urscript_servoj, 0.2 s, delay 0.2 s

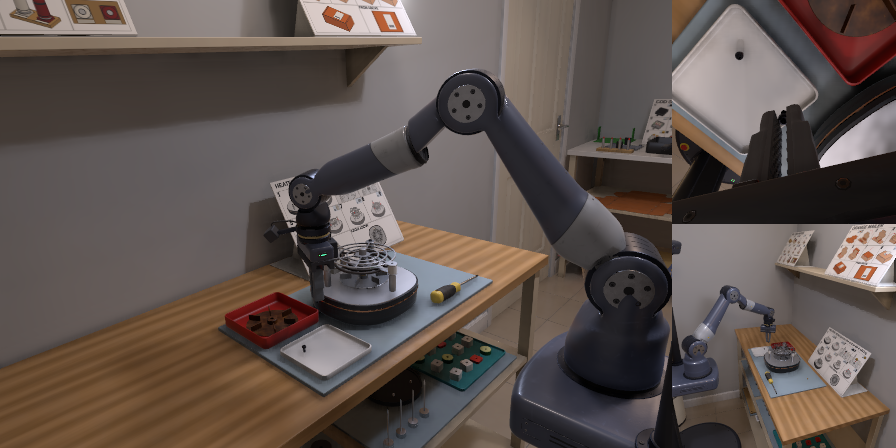R joints -21 47 67 0 66 -42, 568 196 122, 1 0 -100, 89 -46 0, 8. Torso joints 539. Base. Camera -108 803 571, 67 -67 -31, -72 -69 -5
servoj([-0.3678, 0.8128, 1.1623, 0.0013, 1.1570, -0.7305])
rq_move(237)
set_torso([0.539])
set_base([0.000, 0.000, 0.0000])

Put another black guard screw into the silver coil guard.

servoj([-0.2682, 0.8180, 1.0258, -0.0008, 1.2896, -1.7054])
rq_move(255)
set_base([0.000, 0.000, -0.0001])
